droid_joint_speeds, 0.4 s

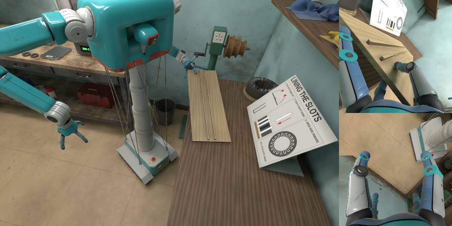R joints -16 90 -43 120 65 -53 7, 102 -485 918, -25 2 -97, 87 45 -21, 126, tips 0 -73 123, 72 0 123, 0 72 123, -72 0 123. L joints -52 4 10 118 115 -42 67, 220 323 1000, 94 -31 -16, 13 -12 98, 3, tips 0 5 122, 98 0 107, 0 -12 122, -79 0 121. Torso joints 652. Base. Camera 793 -501 1605, -49 51 -71, 69 72 3

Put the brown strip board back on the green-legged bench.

[0.00, 0.00, 0.00, 0.00, 0.00, 0.00, 0.00, 0.00, 0.000, 0.000, 0.000, 0.000, 0.000, 0.000, 0.000, 0.000, 0.000, 0.000, 0.000, 0.000, -0.03, -0.31, -0.01, -0.26, 0.19, -0.22, -0.44, 1.00, 0.000, 0.000, 0.000, 0.000, 0.000, 0.000, 0.000, 0.000, 0.000, 0.000, 0.000, 0.000, 0.000, 0.000, 0.000, 0.000]
